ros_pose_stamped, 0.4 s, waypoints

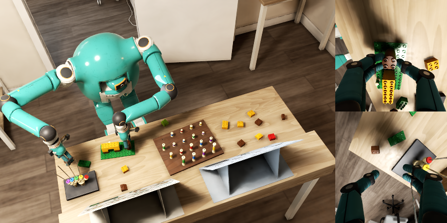R 455 -391 913, 0 -1 -100, 84 54 -1, 52, tips 0 -35 146, 12 34 146, -12 34 146. L 452 -62 822, -2 1 -100, 95 -30 -2, 23, tips 0 19 144, 12 -22 146, -12 -21 146. Base. Camera 1467 -174 2362, -57 21 -79, 41 91 -6
right_pose: {position: {x: 0.4553, y: -0.3906, z: 0.9132}, orientation: {x: -0.481, y: -0.877, z: 0.003, w: 0.000}}
right_gripper: {position: 0.0518}
right_thumb: {thumb_x: 0.0000, thumb_y: -0.0354, thumb_z: 0.1456}
right_index: {index_x: 0.0115, index_y: 0.0336, index_z: 0.1461}
right_middle: {middle_x: -0.0115, middle_y: 0.0336, middle_z: 0.1463}
left_pose: {position: {x: 0.4515, y: -0.0617, z: 0.8222}, orientation: {x: -0.806, y: -0.591, z: 0.004, w: 0.010}}
left_gripper: {position: 0.0231}
left_thumb: {thumb_x: 0.0000, thumb_y: 0.0186, thumb_z: 0.1438}
left_index: {index_x: 0.0115, index_y: -0.0221, index_z: 0.1457}
left_middle: {middle_x: -0.0115, middle_y: -0.0211, middle_z: 0.1455}
base: {forward: 0.0000, left: 0.0000, turn_left: 0.000}

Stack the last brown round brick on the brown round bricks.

right_pose: {position: {x: 0.4555, y: -0.3908, z: 0.9138}, orientation: {x: -0.481, y: -0.877, z: 0.003, w: 0.000}}
right_gripper: {position: 0.0521}
right_thumb: {thumb_x: 0.0000, thumb_y: -0.0353, thumb_z: 0.1457}
right_index: {index_x: 0.0115, index_y: 0.0339, index_z: 0.1461}
right_middle: {middle_x: -0.0115, middle_y: 0.0339, middle_z: 0.1464}
left_pose: {position: {x: 0.4517, y: -0.0617, z: 0.8216}, orientation: {x: -0.806, y: -0.592, z: 0.003, w: 0.009}}
left_gripper: {position: 0.0409}
left_thumb: {thumb_x: 0.0000, thumb_y: 0.0298, thumb_z: 0.1443}
left_index: {index_x: 0.0115, index_y: -0.0309, index_z: 0.1457}
left_middle: {middle_x: -0.0115, middle_y: -0.0303, middle_z: 0.1455}
base: {forward: 0.0001, left: 0.0001, turn_left: 0.000}
